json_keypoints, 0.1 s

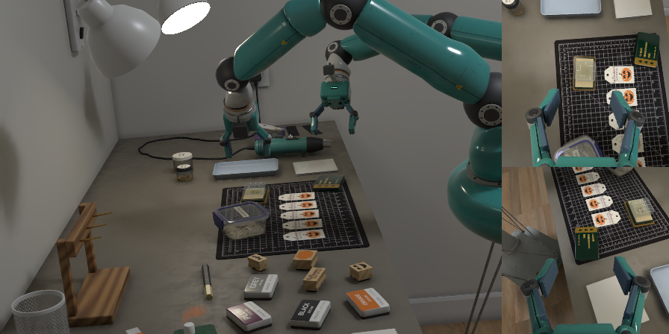R 573 69 868, -37 62 -70, 86 51 0, 81. L 583 353 887, 33 -40 -85, -78 -62 -1, 74. Camera -741 1601 1383, 70 -66 -28, -70 -71 -9
{"right": {"points": [617.3, -5.5, 951.7, 529.9, 43.2, 868.3, 617.0, 94.3, 868.1]}, "left": {"points": [543.7, 401.6, 989.4, 546.5, 324.0, 886.5, 620.2, 382.5, 887.4]}}

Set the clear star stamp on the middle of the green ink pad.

{"right": {"points": [617.3, -5.4, 951.8, 529.9, 43.3, 868.4, 617.1, 94.4, 868.2]}, "left": {"points": [539.6, 407.9, 1000.2, 542.0, 330.1, 897.4, 615.8, 388.6, 898.0]}}
